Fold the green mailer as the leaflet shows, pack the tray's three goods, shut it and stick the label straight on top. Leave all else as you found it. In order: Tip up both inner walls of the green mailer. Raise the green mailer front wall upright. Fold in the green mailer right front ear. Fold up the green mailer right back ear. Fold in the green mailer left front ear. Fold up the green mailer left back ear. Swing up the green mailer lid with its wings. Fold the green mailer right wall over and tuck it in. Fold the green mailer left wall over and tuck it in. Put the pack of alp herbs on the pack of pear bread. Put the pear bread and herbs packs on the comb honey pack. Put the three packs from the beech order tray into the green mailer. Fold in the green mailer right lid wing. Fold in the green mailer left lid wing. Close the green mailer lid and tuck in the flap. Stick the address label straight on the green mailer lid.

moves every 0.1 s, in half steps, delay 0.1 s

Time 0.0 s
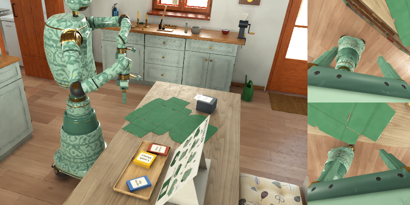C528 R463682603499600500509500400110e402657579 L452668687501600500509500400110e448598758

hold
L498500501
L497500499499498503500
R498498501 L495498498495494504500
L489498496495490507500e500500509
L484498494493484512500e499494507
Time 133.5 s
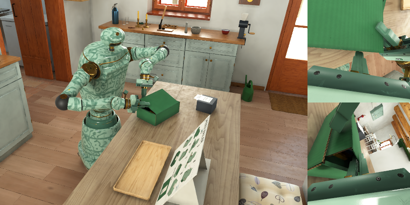C528 R502696611593519532527406479006e381676575 L492694630497591458434467433000e523641718

L527424522503500499500
L551450499512498495500
L566484480522496494500
L550516480520496493500
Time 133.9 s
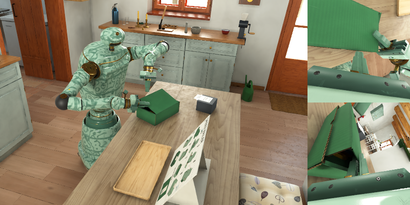C528 R501696612593519532527406479006e381676575 L500683633499593463434472430000e523634723

L524530490512496495500
L508524498
hold
L499500502501500498500
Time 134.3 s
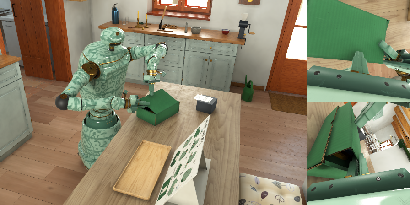C528 R501696612593519533527406479006e381676575 L505688631502596471435479427000e521636717

L499498502
hold
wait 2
R499502502500500500516
hold
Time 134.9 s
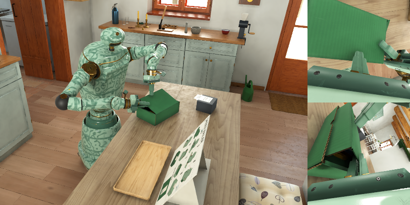C528 R501696612593519533527406479006e381676575 L505687631503596471435480427000e520636717

hold
hold
hold
hold
Re498512503
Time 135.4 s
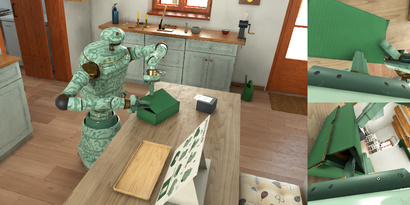C528 R501696612592519533527406479022e381676575 L505687631503596471435480427000e520636717

Re499524506
R501498503e498528508
Re497534510
Re499536511
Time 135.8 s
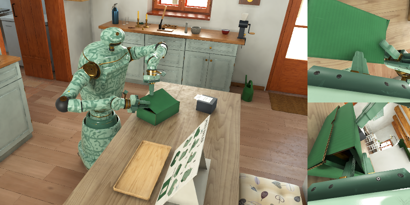C528 R501696612593519533527406479022e380680576 L505687631503596471435480427000e520636717

R496500500e493534512
R477494492e473502508
R453488485500498500500e452454500
R444486482
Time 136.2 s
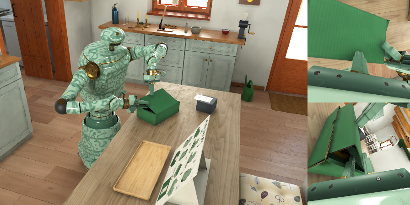C528 R498696611592519533527406479022e378685578 L505687631503596471435480427000e520635717

R449488480502502504500 L498502499
R456484473516510521500 L497512501500504500500
R459478463531520538500 L499524502500506500500
R461474455539528552500e473408510 L498532503e504510500
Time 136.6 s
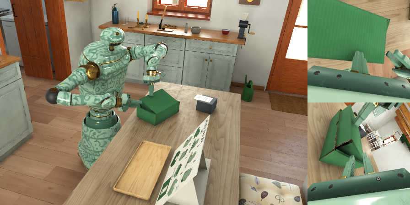C528 R487692605592526530535411471022e367669578 L505689631502596471434480428000e520636717

R467474453544532560500 L494536506499502502500e510522503
R469474453546534561500 L494534506e510522503
R468474454548534562500 L495532504e506518501
R465472457548534562500e532564484 L495526504e504514500
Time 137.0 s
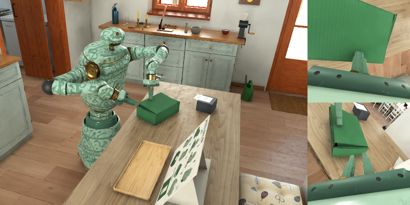C528 R480687596580555523555447435022e363655580 L504696632501596471433479429000e522640717

R465472460546532561500e562584476 L498520503
R468474463543530559500 L499516502
R470474467542528556500 L500510500
R477478476533522544500
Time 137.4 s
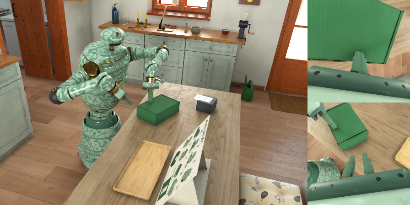C528 R473681587558576530549497413022e373668576 L504700632501596471433479429000e523643717

R489488487515510522500
hold
hold
R501500503
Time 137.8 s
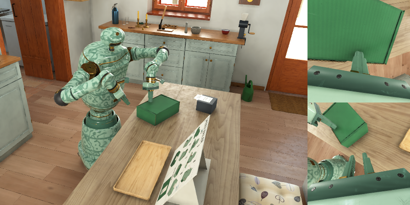C528 R471679585549580534541513410022e381669574 L504701632501596471433479429000e523643717

hold
hold
R501500503
hold
R499500502
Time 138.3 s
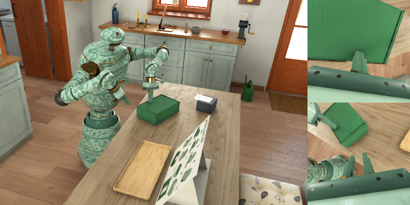C528 R471679585549580534542513410022e381669574 L504701632501596471433479429000e523643717

hold
hold
L505472503500504496540
L517446510500510491500
L551442527498526476500
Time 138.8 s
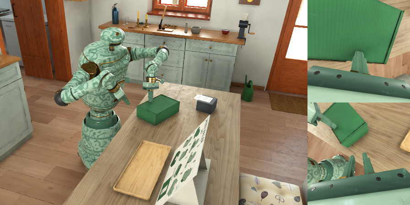C528 R471679585548581534542513410022e381669574 L504699632502596471432480429012e523642717

L586452542497542461500
L608464552496554450500
L616474554497560445500
L618478555498560443500
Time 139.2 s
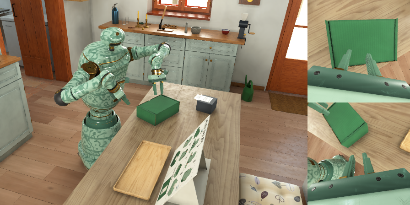C528 R471679585549580534542513410022e381669574 L520688640518592466412499452040e527639729

L620482556499560442500
L617492562506556437500
L609508567514548430500
L599530572523534423500
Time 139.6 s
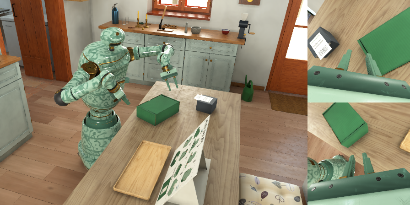C528 R471679585549580534542513410022e381669574 L546685652538580454408540493040e534647749

L590546572527522421500
L586554551525512431500e502542533
L585556525519506446500e502540508
L573546500511502469500
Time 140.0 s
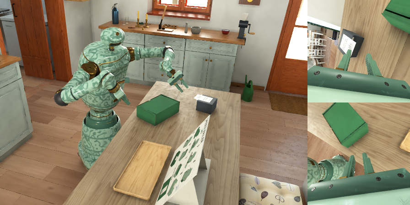C528 R471679585549580534542513410022e381669574 L567693666568559457443580519040e535656761

L555534488505502487500
L530516487
L507506495
hold
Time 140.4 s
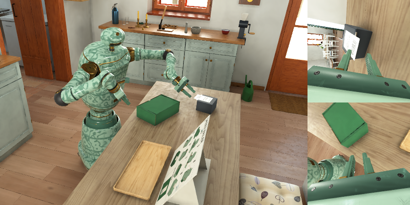C528 R471679585548581534542513410022e381669574 L579701665576551458456586524040e535661759

hold
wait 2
L498498499
L499498497
hold
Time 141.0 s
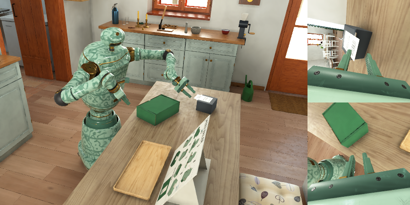C528 R471679585548581534542513410022e381669574 L579701665576551458456586524040e535661759

hold
hold
L504496498501500498500
L508496493
L519498488
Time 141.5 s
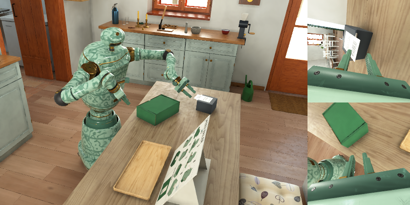C528 R471679585549581534542513410022e381669574 L580700664576550459456586524040e535661758

L525502484
L527502485
L520500489
L510498494
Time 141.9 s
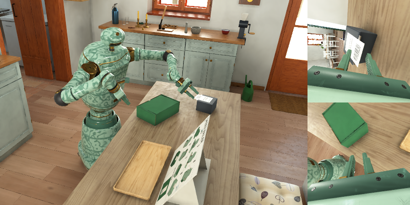C528 R471679585548581534542513410022e381669574 L585701661576550459456586524040e535662755

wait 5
L499498502
hold
L499498502
hold
hold
R499500502502500501478 L499500502500500500460
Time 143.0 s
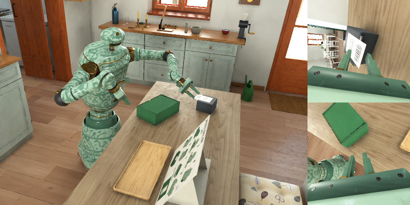C528 R471679585548581534542513410022e381669574 L586701660576550459456587524040e535662754

hold
hold
L500498500
R511504504501506503500 L497492501
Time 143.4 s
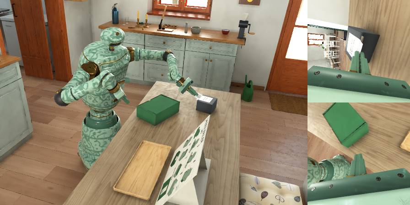C528 R471679585548580535542514410000e381669574 L586700660576549458457587524002e535662754

R534512513502516508500 L497470501
R559520522506526515500 L494446503e499464506
R579526531509534521500 L487422506e497452510
R592530536509540524500 L480420503500502500500e496454507
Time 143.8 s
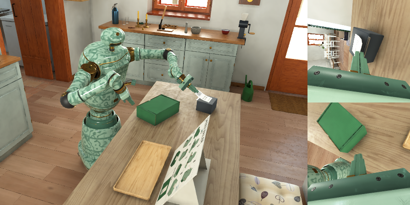C528 R480683588546583531528520406000e389672573 L585692661576550458457587524000e535658755

R598534537509542524500 L467426493
R587530533509538521500 L446446481499504502500
R566522526506530517500 L425470469500506500500
R541514516503520511500 L416488462500506500500
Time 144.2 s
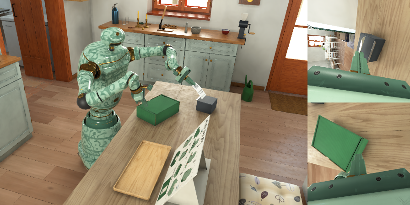C528 R499690595538589525497529404000e411673574 L576679658575550456457587525000e535650755

R519506506501510503500 L417498460500506500500
L415498459500508500500
L414498461500508500500e492484454
L414498461500508500500e489480450
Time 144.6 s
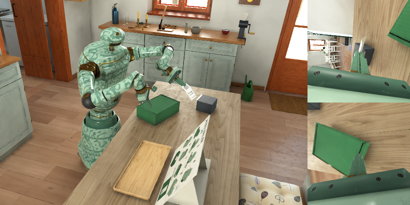C528 R503691597537590523489529405000e418673575 L558678650572550452458587527000e534648748

L417500460500506500500
L417500460500506500500
L417498460500508500500
L414498461500508500500
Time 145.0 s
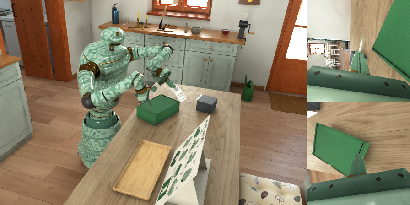C528 R503691597538590523490529405000e418673575 L541678641570550449460587529000e531644737

L416498462500506500500
L416498462502506501500
L417498460500508500500
L422498463500508500500
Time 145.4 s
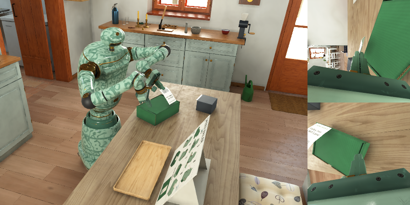C528 R503691597538590523490529405000e418673575 L522678633567550446461586532000e526642724

L433498469500506500500
L452498480500504500500
L477498492
hold
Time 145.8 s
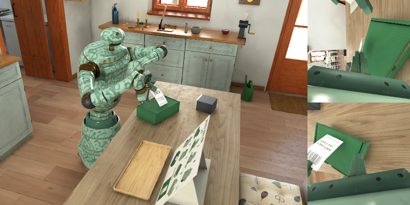C528 R503691597538590524490529405000e418673575 L510678627565550443462587533000e520640713

hold
hold
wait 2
R498498499
hold
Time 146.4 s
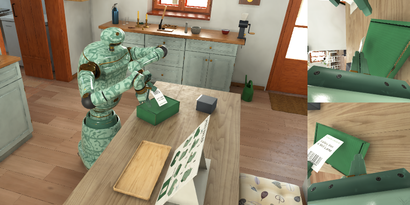C528 R503691597538590524490529405000e418673575 L510678627565550443462586533000e520640713

hold
hold
L497512501
L496522500
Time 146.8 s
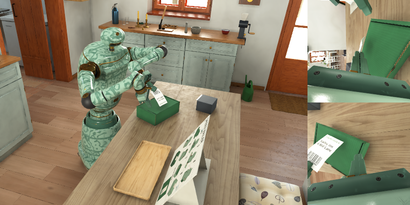C528 R503691596538590524490529405000e417673575 L510678627565550443462587533000e520640713

L497524498
L497522501
L498524503
R501498503 L495524504
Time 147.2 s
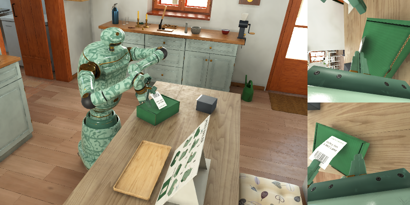C528 R503691596538590523490529405000e418673575 L510684627565550443462586533000e520643712

R515502518 L489528507
R530504536 L483532513
R550508554 L484534516
R562512565 L488532514
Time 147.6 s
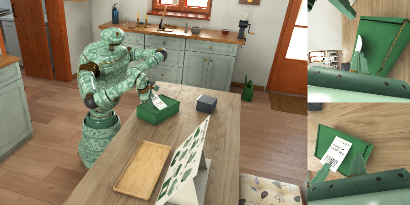C528 R508692601538590524489529405000e421673576 L507691629565550443462587533000e520646711

R566516570 L490530510
R560520564 L492526507e497508494
R540530543 L495516504
R519540523
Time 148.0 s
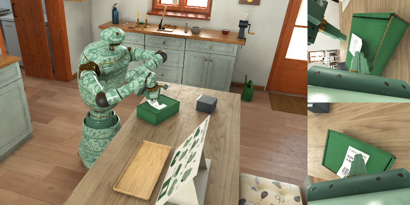C528 R521696615537590524490529405000e435674583 L506697630565550443462587533000e519649709

R505534507
R501520503e497522505
R497508501
hold
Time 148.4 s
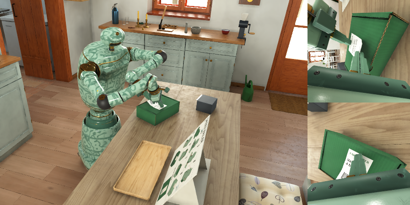C528 R522701616538590523490529405000e437679585 L506697630566550443463587533000e519649709

hold
L500498500499500502516
hold
hold
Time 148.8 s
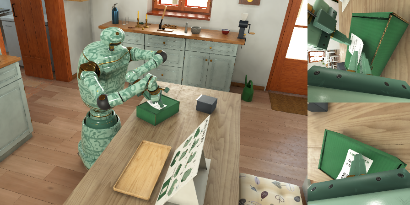C528 R522701616538589523490529405000e437679585 L506697630565550443462586533017e519649709

hold
L490494510
L473484524
R499502502 L481476542497508514500
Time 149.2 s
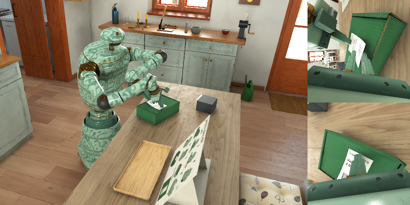C528 R522701616538589523490529405000e437679585 L504696632565550443462586533016e519648710

R499492502 L512472560490520542500
R489488512 L549470576485524563500
R468490528 L570468579485522567500
R463502529 L584464580488514567500
